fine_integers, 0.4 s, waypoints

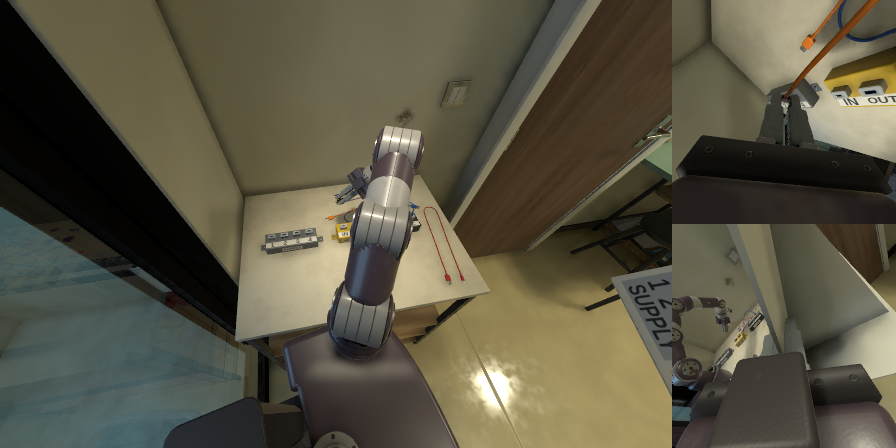R 468 -264 336, 43 87 -22, 72 -48 -49, 7. L 185 614 130, -71 17 -68, 26 -84 -48, 10. Base. Head 70 52. Camera -32 72 735, 21 58 -79, 94 -34 0
46775,-26376,33606,-18450,-5528,-10476,714,18495,61447,13003,-25126,-6192,10024,960,0,0,0,12207,9074

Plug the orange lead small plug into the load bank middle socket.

46764,-26435,33678,-18290,-5518,-10587,0,24162,56862,17686,-22471,-8361,6244,0,-2,6,-2,12193,9075
